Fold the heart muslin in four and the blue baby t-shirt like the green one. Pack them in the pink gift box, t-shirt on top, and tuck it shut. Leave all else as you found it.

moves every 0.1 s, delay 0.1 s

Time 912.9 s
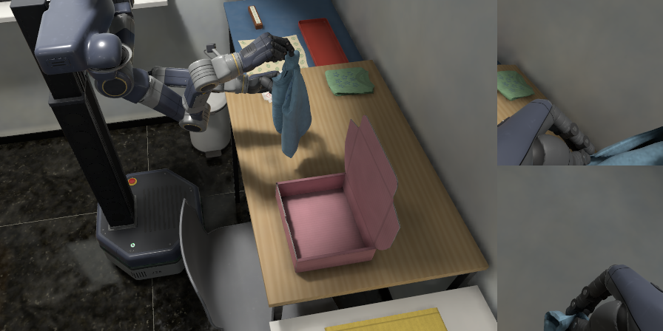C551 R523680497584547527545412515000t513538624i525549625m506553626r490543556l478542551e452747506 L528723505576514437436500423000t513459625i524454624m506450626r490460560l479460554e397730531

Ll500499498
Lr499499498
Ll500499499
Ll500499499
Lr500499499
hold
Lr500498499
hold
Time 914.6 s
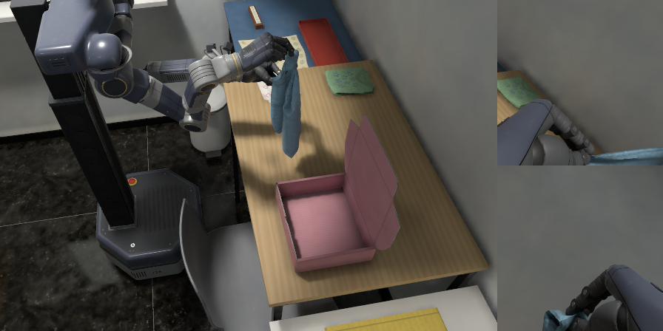C551 R523680497584547527545412515000t513538624i525549625m506553626r490543556l478542551e452747506 L524721515574517435434500425000t513459625i524454624m506450626r490457556l478458551e392731530

L497498504500501500500
L498499501
hold
hold
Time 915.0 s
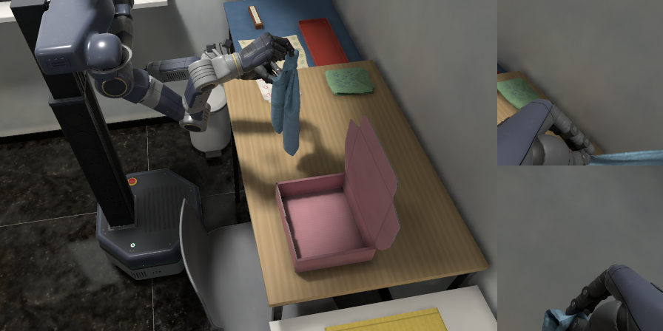C551 R523680497584547527545412515000t513538624i525549625m506553626r490543556l478542551e452747506 L523721516573517434433500426000t513459625i524454624m506450626r490457556l478458551e392735532

hold
hold
hold
hold
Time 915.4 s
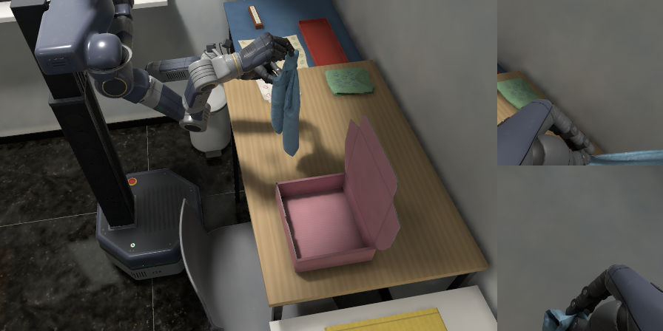C551 R523680497584547527545412515000t513538624i525549625m506553626r490543556l478542551e452747506 L523721516573517434433500426000t513459625i524454624m506450626r490457556l478458551e392735532

hold
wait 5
L498497503502500499500
R498499501 L497496504505500499500
R497499501501500500500 L497495505506499499500
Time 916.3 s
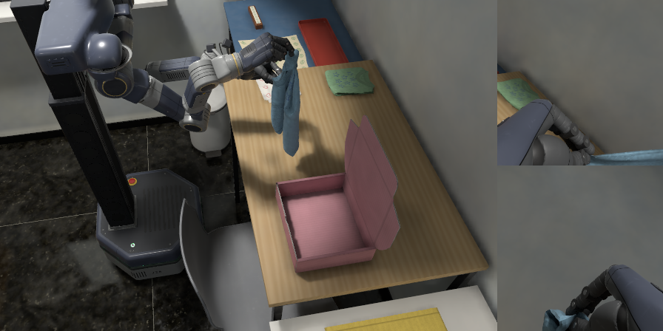C551 R523680497584547527545412515000t513538624i525549625m506553626r490543556l478542551e452747506 L523721517573518434433501426000t513459625i524454624m506450626r490457556l478458551e392735533

L496494506507499498500
R498499500 L496493506508500498500
R498499500501499500500 L496493507508500498500
R497499500 L496493508509500498500
